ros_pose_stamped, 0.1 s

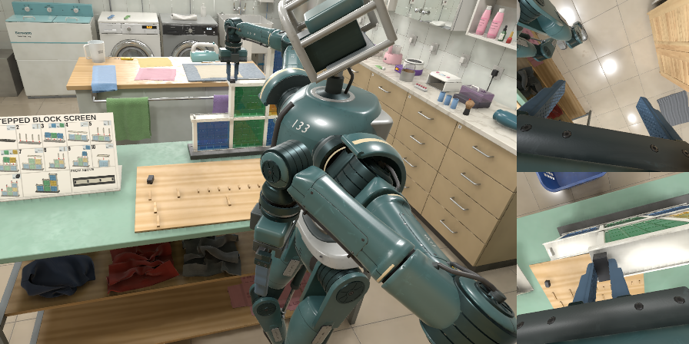R 118 -764 360, 0 -1 -100, -100 -3 0, 19. L 238 303 373, 0 -1 -100, 57 82 -1, 110. Base. Camera 408 738 855, -24 -81 -53, -97 24 7
right_pose: {position: {x: 0.1181, y: -0.7637, z: 0.3602}, orientation: {x: 0.718, y: -0.696, z: 0.002, w: 0.003}}
right_gripper: {position: 0.0191}
left_pose: {position: {x: 0.2382, y: 0.3029, z: 0.3731}, orientation: {x: 0.297, y: 0.955, z: -0.003, w: 0.001}}
left_gripper: {position: 0.1100}
base: {forward: 0.0000, left: 0.0000, turn_left: 0.000}

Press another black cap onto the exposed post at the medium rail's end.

right_pose: {position: {x: 0.1180, y: -0.7638, z: 0.3591}, orientation: {x: 0.718, y: -0.696, z: 0.001, w: 0.002}}
right_gripper: {position: 0.0001}
left_pose: {position: {x: 0.2383, y: 0.3024, z: 0.3734}, orientation: {x: 0.297, y: 0.955, z: -0.003, w: 0.000}}
